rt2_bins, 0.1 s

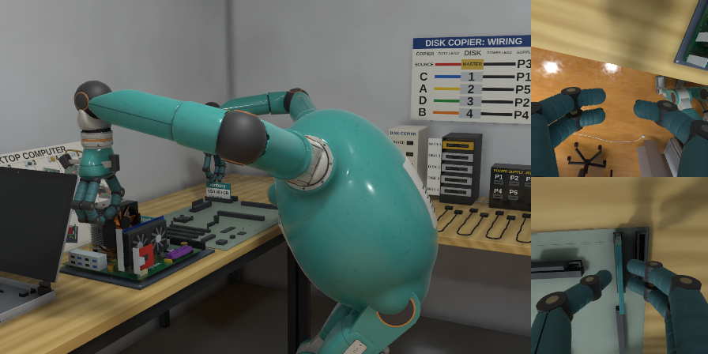R 468 -497 85, -1 0 -100, -32 -95 1, 16, tips 0 -17 145, 12 16 147, -12 16 147. L 426 486 194, 0 0 -100, -15 -99 0, 27, tips 0 23 129, 12 -21 130, -12 -22 130. Base. Camera -87 1540 500, 17 -97 -19, -98 -18 -1

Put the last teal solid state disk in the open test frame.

0 129 128 126 128 128 128 222 128 128 128 128 128 128 128 128 128 128 128 128 128 128 128 200 128 128 128 128 128 128 128 128 128 128 128 128
